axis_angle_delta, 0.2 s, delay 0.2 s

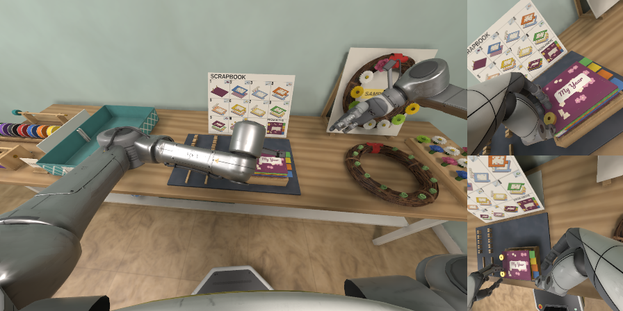R 545 -376 236, -38 86 -35, 57 -8 -82, 5, tips 16 35 135, 17 66 135, 7 47 80, -11 44 71. L 506 -94 113, -2 -1 -100, -98 21 1, 27, tips 15 -29 134, 26 -73 135, 7 -72 135, -11 -44 71. Base. Head -3 48. Camera 134 -7 569, 67 -3 -75, -5 -100 0

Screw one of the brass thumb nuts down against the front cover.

right position: 0.0 0.0 0.0; gripper: 0.5; thumb: 0.0 0.0 0.0; index: 0.0 0.0 0.0; middle: 0.0 0.0 0.0; ring: 0.0 0.0 0.0
left position: 0.2 0.0 -0.9; rotation: 0.02 -0.01 1.00 50.0; gripper: 2.8; thumb: 0.0 0.0 0.1; index: 0.0 0.0 0.0; middle: 0.0 0.0 0.0; ring: -0.1 0.0 -0.1
base: 0.0 0.0 0.0
